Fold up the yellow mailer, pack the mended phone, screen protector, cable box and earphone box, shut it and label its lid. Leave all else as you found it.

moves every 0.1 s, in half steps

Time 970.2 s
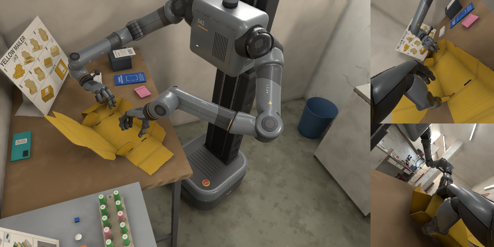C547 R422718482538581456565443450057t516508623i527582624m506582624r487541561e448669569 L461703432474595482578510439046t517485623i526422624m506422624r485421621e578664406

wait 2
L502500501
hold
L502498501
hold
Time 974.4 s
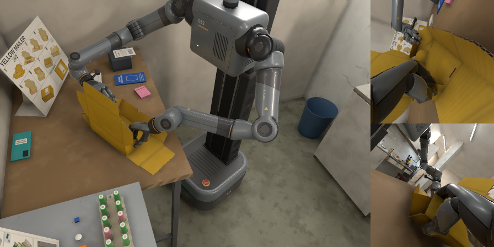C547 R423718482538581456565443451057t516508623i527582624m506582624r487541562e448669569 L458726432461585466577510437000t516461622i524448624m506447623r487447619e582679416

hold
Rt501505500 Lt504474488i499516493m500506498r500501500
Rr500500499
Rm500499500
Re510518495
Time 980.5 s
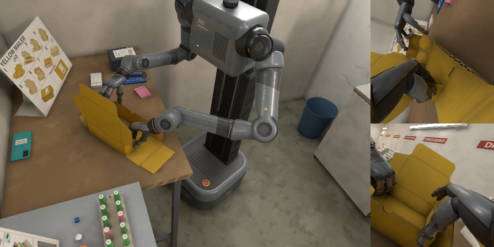C547 R428709476479580444455441433096t517486621i529606623m506607624r487540567e514699577 L458726432460585466577510437000t515460622i524446625m506446624r487446620e581680417

Rt500503501
Rt500503501
hold
hold
Rt500502500
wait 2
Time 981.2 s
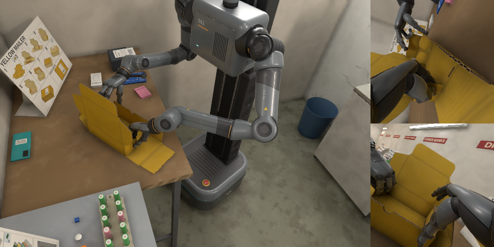C547 R428709476479580444455441433096t517487621i529606623m506607624r487540567e514699577 L458726432460585466577510437000t515460622i524446625m506446624r487446620e581680417

Rt500501500
Rt500499499
Rt500496498
Rt500496498
R499502497t500499501 L504522495
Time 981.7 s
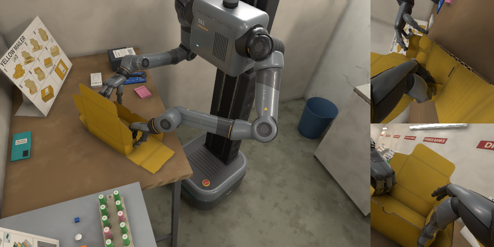C547 R428709476479580444455441433096t517484619i529606623m506607624r487540567e514699577 L458726432460585466577510437000t515460622i524446625m506446624r487446620e581680417

Rt500502502
Rt500503502
Rt500503501
Rt500503501
Rt500503501
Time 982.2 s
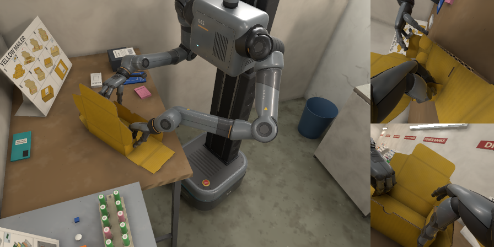C547 R428709476479580444455441433096t517486621i529606623m506607624r487540567e514699577 L458726432460585466577510436000t515459622i524446625m506446624r487446620e581680417

Rt501503501
Rt501503501
hold
hold
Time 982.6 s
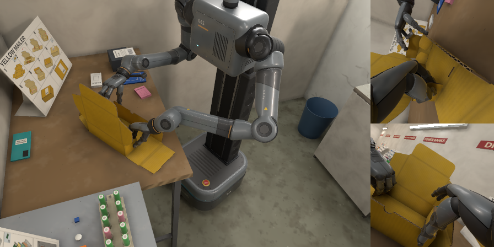C547 R428709476479580444455441433096t517488621i529606623m506607624r487540567e514699577 L458726432460585466577510437000t515459622i524446625m506446624r487446620e581680417

Rt500502500
Rt500499499
Rt500497498
Rt500495498
Rt500498500 L503522497
Rt500501502
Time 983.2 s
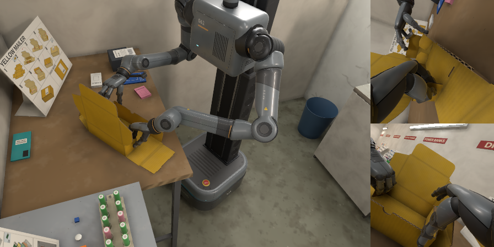C547 R428709476479580444455441433096t517484619i529606623m506607624r487540567e514699577 L458726432460585466577510437000t515460622i524446625m506446624r487446620e581680417

Rt500503502
hold
Rt500503501
hold
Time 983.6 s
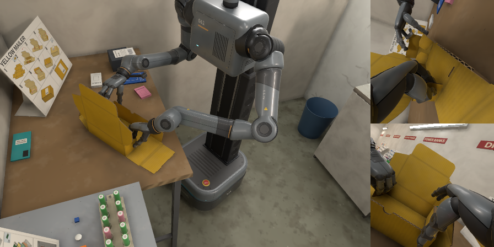C547 R428709476479580444455441433096t517486621i529606623m506607624r487540567e514699577 L458726432460585466577510437000t515460622i524446625m506446624r487446620e581680417

Rt500503501
hold
hold
hold
Rt500502500
